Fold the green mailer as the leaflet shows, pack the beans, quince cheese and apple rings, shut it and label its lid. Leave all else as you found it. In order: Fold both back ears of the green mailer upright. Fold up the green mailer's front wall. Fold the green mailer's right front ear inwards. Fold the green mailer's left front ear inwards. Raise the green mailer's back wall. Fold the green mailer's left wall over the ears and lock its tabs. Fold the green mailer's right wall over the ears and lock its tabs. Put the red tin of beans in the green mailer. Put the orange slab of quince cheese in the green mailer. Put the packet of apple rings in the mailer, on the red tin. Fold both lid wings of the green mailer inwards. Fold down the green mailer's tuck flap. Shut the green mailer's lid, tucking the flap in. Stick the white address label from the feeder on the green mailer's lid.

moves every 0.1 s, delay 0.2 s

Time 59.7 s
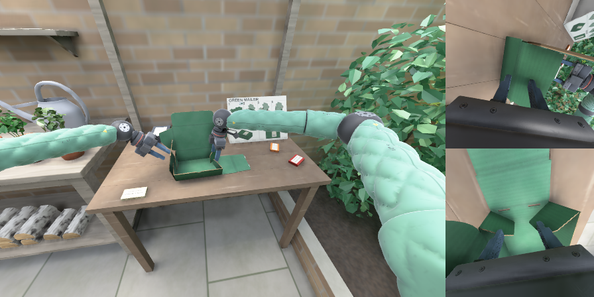C535 R488629421481598500525505403069e613561368 L430620409569571514569429514035e324558297 E491534

R502511496 L513504503500500501506
R504511497 L525510506500500503508
R506511497 L527516508502500508500
R507511498 L520516508505500513500e519484526
R507511498e493504503 L512513506506500514500e516480521
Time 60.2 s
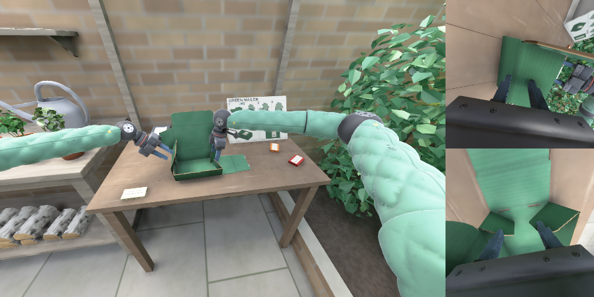C535 R489629421481598500525505403068e614561368 L435622411568572514570430514039e327558301 E491534

R507511498e492503503 L506509504506499513500e514482517
L504510504506498513500e513486516
L504513504505498512500e513486515
L504516505505498512500e515488517
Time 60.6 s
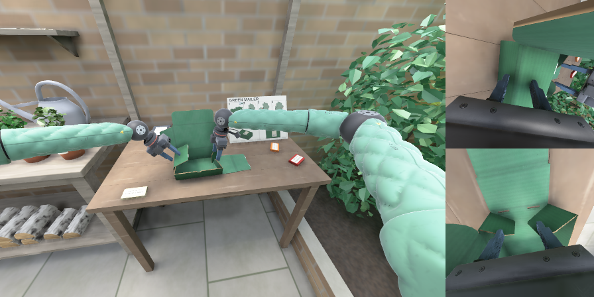C535 R490629421481598500526505404068e615560368 L439625413556581520581442510044e331550308 E491534

L504519506505498513500
L504523506505497514500
L504526507504496515497
L503530507504495515500
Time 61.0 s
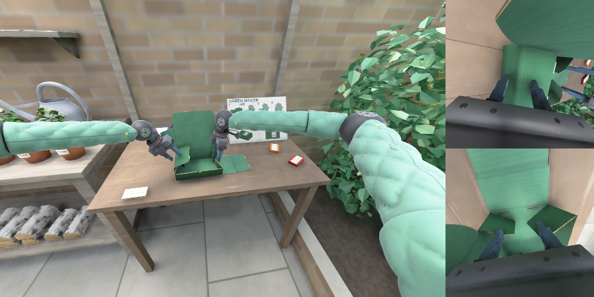C535 R491629422481598500526505403069e615561369 L439626415546585527587451507044e334544311 E491534

R501501501500500500500 L501501501500500500510
L501501501498501498500
R500501500
L503500498501499504490
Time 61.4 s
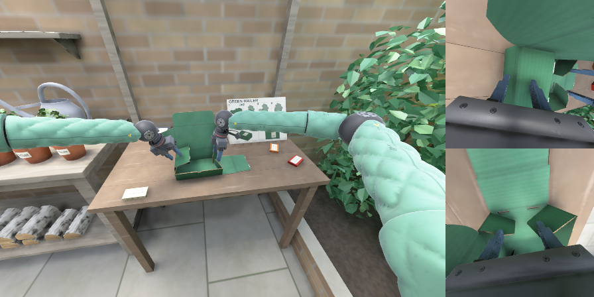C534 R490630423481598501526506404068e614561369 L439625415538587532590458506043e334540312 E491534

hold
hold
hold
hold
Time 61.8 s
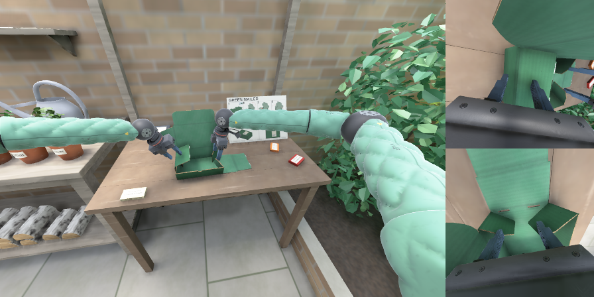C535 R491629421481598502525507403069e615560366 L439624414539586532590457506045e334540309 E491534

hold
hold
hold
hold
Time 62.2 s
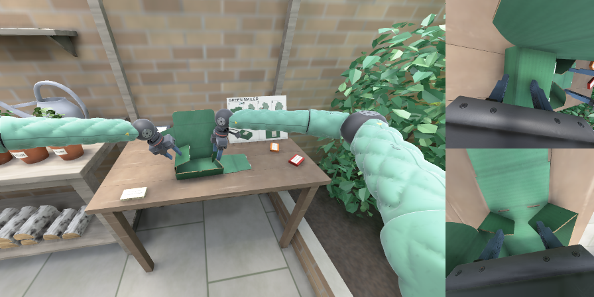C535 R491629421481598501525506403069e615560366 L439625414539587532590458506045e334539309 E491534

hold
hold
R501503498 L502504496495501495477
R502505498 L503505494491501489500
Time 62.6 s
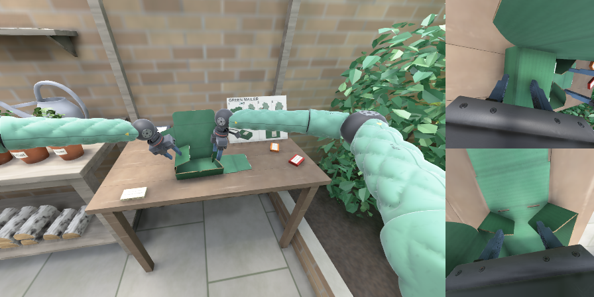C535 R491629421481598501525506403069e615560366 L439625414538587532590458506045e334539309 E491534

R503506498 L504506494490501485500
R504508499 L504506495491502486510
R504509499 L502508496493501492519
R504511499
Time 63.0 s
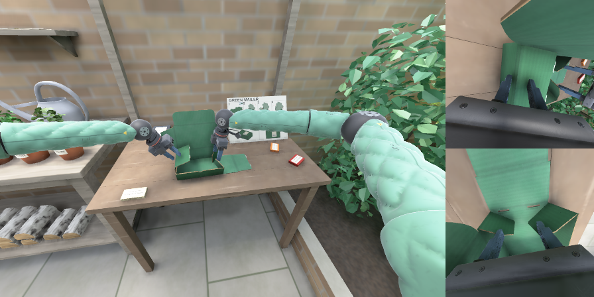C535 R491629421481598502525507404069e616560367 L441625413551583524584446509024e332546308 E491534

L504504501502500504500
L503507502504499509500e511488513
L504510504505499512500
L504513505505499513500
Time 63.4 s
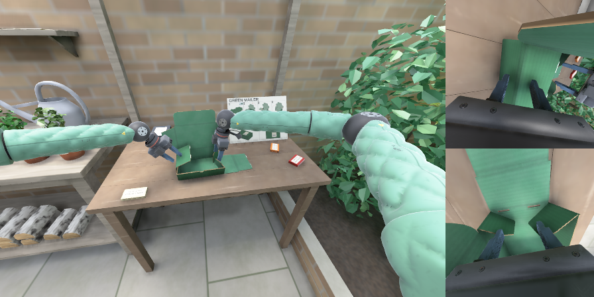C535 R492630422480598503526508404069e617561367 L441626412556580519580441511044e332551308 E491534

L504517505505498513500
L503520505505497513500
L503524506505497514500
L503527507504496514497
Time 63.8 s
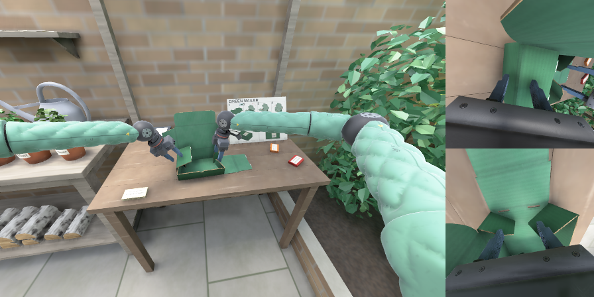C535 R492630423480598503525509404069e616562368 L441626414545586526587452508044e334543312 E491534

L502531508504496515500
L502534508504495516495e526490526
R501501502500500500500 L501501502500500500500e501500501
Le496510498
